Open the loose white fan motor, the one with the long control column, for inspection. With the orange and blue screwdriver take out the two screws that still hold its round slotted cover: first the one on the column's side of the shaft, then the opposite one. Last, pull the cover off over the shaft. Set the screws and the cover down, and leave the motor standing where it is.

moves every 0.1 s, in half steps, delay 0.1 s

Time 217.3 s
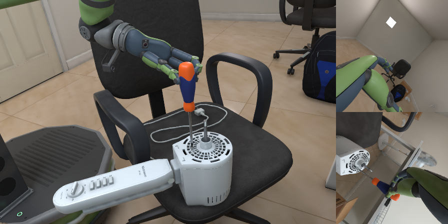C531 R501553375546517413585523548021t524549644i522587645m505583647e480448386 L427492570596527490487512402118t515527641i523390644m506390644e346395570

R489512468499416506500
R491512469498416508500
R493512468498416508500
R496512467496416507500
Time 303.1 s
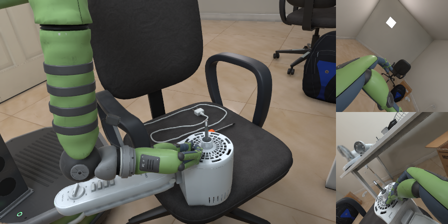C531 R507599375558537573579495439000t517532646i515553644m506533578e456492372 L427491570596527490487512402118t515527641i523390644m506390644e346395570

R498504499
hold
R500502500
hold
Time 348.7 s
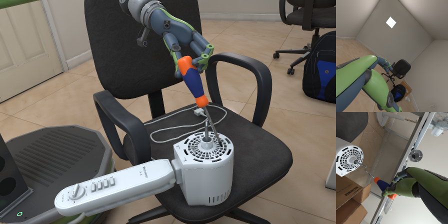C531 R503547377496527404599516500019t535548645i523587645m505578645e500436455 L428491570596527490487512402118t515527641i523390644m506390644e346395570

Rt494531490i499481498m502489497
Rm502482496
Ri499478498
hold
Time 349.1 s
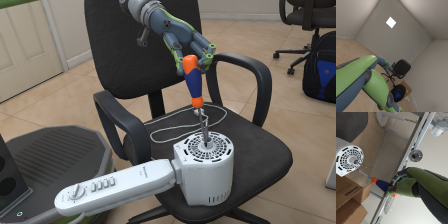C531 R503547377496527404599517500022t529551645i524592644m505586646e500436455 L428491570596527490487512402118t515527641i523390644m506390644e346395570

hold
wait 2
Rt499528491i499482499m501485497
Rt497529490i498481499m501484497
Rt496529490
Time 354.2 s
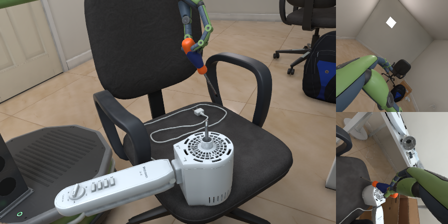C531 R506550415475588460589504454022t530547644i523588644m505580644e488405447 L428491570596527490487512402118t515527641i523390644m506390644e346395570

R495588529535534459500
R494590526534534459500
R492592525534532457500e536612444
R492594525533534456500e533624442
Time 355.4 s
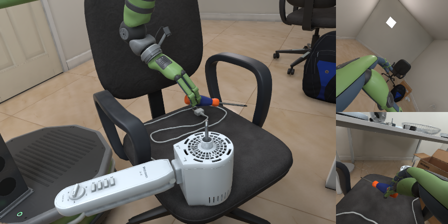C531 R507598432537592514546495411022t530547644i523588644m505580644e499463425 L428491570596527490487512402118t515527641i523390644m506390644e346395570

R494622513514514480500
R496606505
R497588501
R496562498
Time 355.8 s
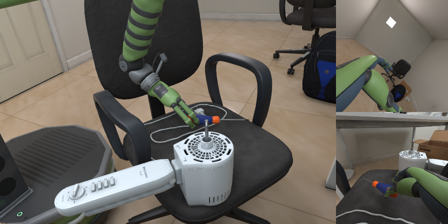C531 R507618435550585518536498407022t530547644i523588644m505580644e494487425 L428491570596527490487512402118t515527641i523390644m506390644e346395570

R498534499
hold
hold
hold
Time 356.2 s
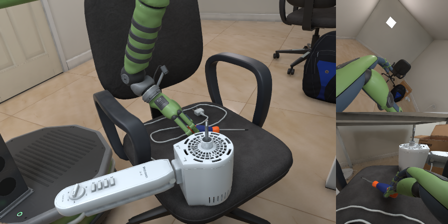C531 R507626435550584518536498407022t530547644i523588644m505580644e492494426 L428491570596527490487512402118t515527641i523390644m506390644e346395570

hold
R498510499
R498520499
R498528499
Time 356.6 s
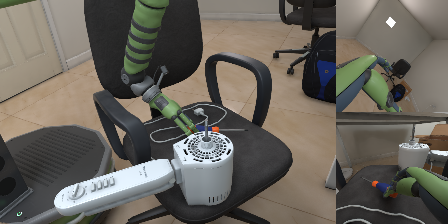C531 R507627435550585518536498407022t530547644i523588644m505580644e492494426 L428491570596527490487512402118t515527641i523390644m506390644e346395570

R498528499
R498526499
R497522501
R500514500
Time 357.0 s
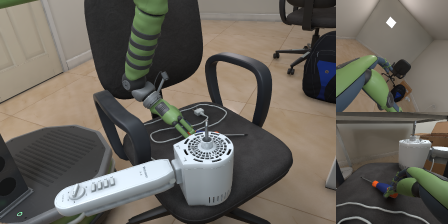C531 R507631435550585518536498407022t530547644i523588644m505580644e490498427 L428491570596527490487512402118t515527641i523390644m506390644e346395570

hold
hold
hold
Rt496495501i500508500m500509500
Rt493480502i500516499m500518500
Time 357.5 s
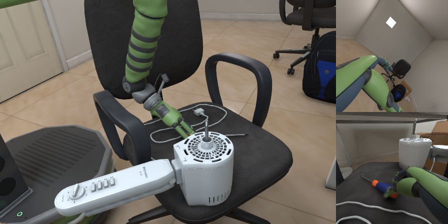C531 R507633435551584518536498407022t530547644i523588644m505580644e489500427 L428491570596527490487512402118t515527641i523390644m506390644e346395570

Rt491474502i500520498m499519500
Rt496481501i500510499m499520499
Rt502500500i500496501m498514499
Rt504509499i500490501m499503500
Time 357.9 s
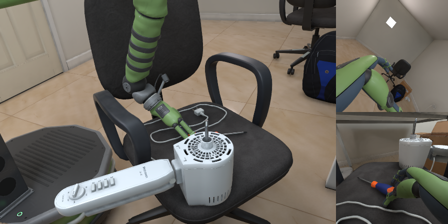C531 R507633435551584518536498407058t523528647i523605643m505596644e489500427 L428491570596527490487512402118t515527641i523390644m506390644e346395570

Rt504509499i500492501m499492502
Rt502506499i500496500
hold
hold
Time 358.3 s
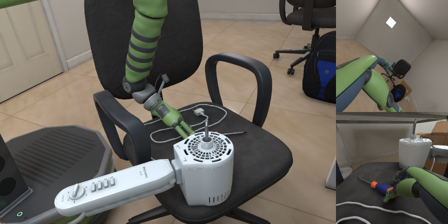C531 R507633435551584517536498407048t527535646i523596644m504601644e489500427 L428491570596527490487512402118t515527641i523390644m506390644e346395570

hold
hold
R499498502498498508500
R503494504496496518500
R505492503490494529500
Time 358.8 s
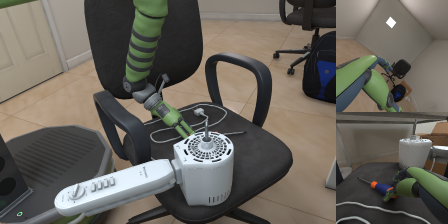C531 R507633435549585517537497407045t527537645i523596644m504599645e489500428 L428491570596527490487512402118t515527641i523390644m506390644e346395570

R508490502488494534500
R511490501485494535500e523452516
R509492500486494533500t500495501e520460519
R508496502489494528500t499492501i500501500
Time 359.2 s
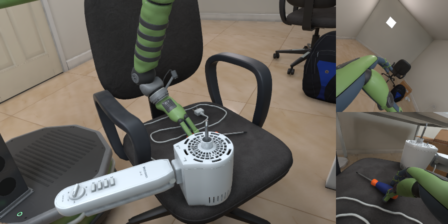C531 R508632435533594512540498408044t527537646i523596644m504597645e493493430 L428491570596527490487512402118t515527641i523390644m506390644e346395570

R507496499491496522500t499492501
Rt499494500
hold
Rt500498500
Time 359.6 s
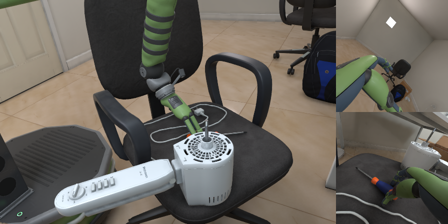C531 R508632435521597508542498409054t526528646i523596644m504597645e495489433 L428491570596527490487512402118t515527641i523390644m506390644e346395570

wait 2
Rt500505500i500497500m502492499
Rm502491499
Rm502492499
hold
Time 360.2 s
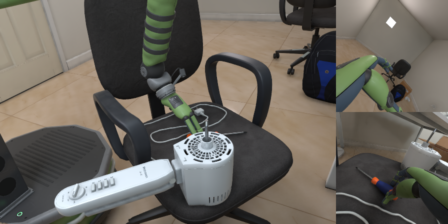C531 R509632435521597508542498409050t526529647i523595644m505593645e495488433 L428491570596527490487512402118t515527641i523390644m506390644e346395570

hold
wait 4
Rt502526497i500483500m500484500
Rt503535494i500481500
Rt503530494i500483500m500484499
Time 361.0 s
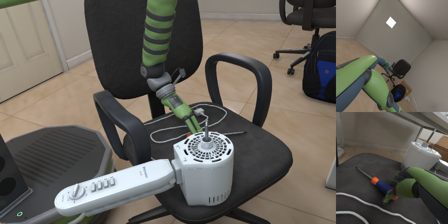C531 R508632435521597508542498409042t526532647i523593644m506587644e495488433 L428491570596527490487512402118t515527641i523390644m506390644e346395570

Rt502538488i500480498m500482497
Rt501542486i501479497
Rt498542486
Rt495541485i500479497
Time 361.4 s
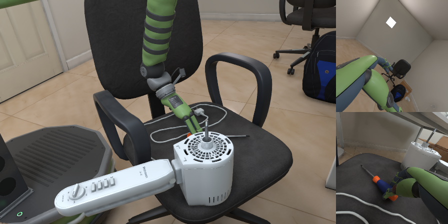C531 R508632435521597508542498409023t531544646i523586645m506578646e495488433 L428491570596527490487512402118t515527641i523390644m506390644e346395570

Rt493540485i500478497
Rt493541486
hold
hold
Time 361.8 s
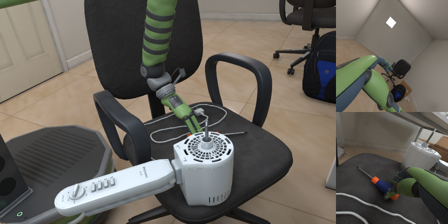C531 R509632434521597508542498409024t525545646i524587645m505581647e495488433 L428491570596527490487512402118t515527641i523390644m506390644e346395570

hold
Rt501508499i500507500m500506500
Rt494477502i500513500m500519500
Rt493471501i500517499m499520500
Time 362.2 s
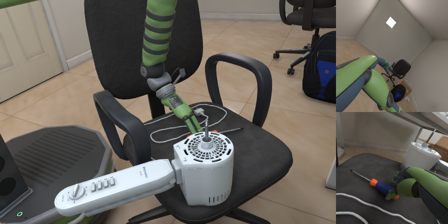C531 R509632434521597508542498409025t521545647i525587645m506583647e495488433 L428491570596527490487512402118t515527641i523390644m506390644e346395570

Rt493467500m499519498
R498498499t500493499i499499500m500501498
Rt503507499i499492500m501492498
Rt503511499i498492500m501490498
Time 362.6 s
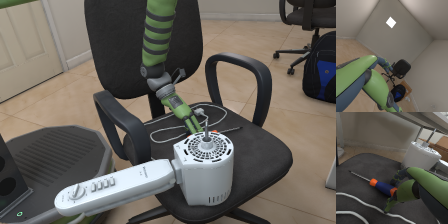C531 R508632435521597508542498409074t515516647i525603644m505606646e495488433 L428491570596527490487512402118t515527641i523390644m506390644e346395570

hold
hold
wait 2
R497490496500496500500
R496482494500494500500
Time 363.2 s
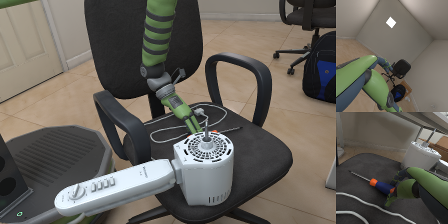C531 R508632435521597508542498409054t518527647i523595644m506595644e495488433 L428491570596527490487512402118t515527641i523390644m506390644e346395570

R495476493500494500500
R495478493500494500500
R495484496
hold
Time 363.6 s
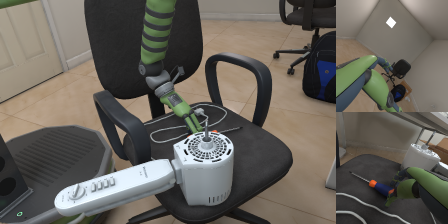C531 R508630434521597508545498411054t518527647i523595644m506595644e496486432 L428491570596527490487512402118t515527641i523390644m506390644e346395570

hold
R498496499
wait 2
Rt500499501
Rt500487502i500504500m500502500
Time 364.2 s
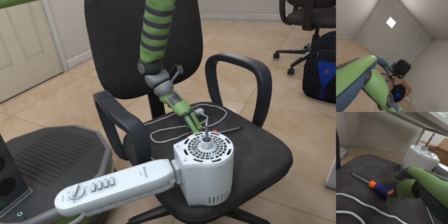C531 R508629433520598509546498411054t518527647i523595644m506595644e496485432 L428491570596527490487512402118t515527641i523390644m506390644e346395570

Rt498468500i500510500m500507500
Rt498459497i500513500m500512500
Rt498459493i500511500m500512500
Rt499477495
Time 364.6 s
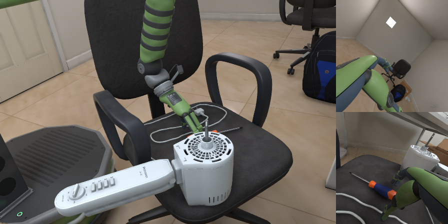C531 R508629433520598509546498411098t516493647i523607644m506605644e496485432 L428491570596527490487512402118t515527641i523390644m506390644e346395570

Rt499486495i500502499
hold
hold
Rt502511504i500487501m500484500
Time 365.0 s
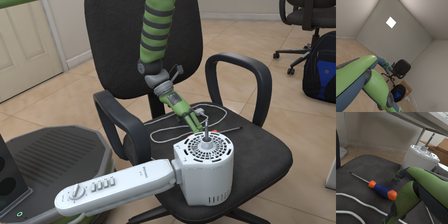C531 R508629433520598509546498411118t515473641i523610644m506610644e496485432 L428491570596527490487512402118t515527641i523390644m506390644e346395570

Rt502512503
Rt502511502i500488500
Rt501512501i500493499
Rt502516502
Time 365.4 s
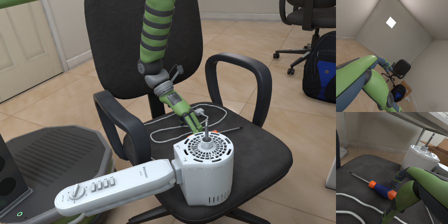C531 R508629433520598509546498411096t517484644i523596644m506594644e496485432 L428491570596527490487512402118t515527641i523390644m506390644e346395570

Rt502514502
Rt501505501
Rt501505501
Rt501512500
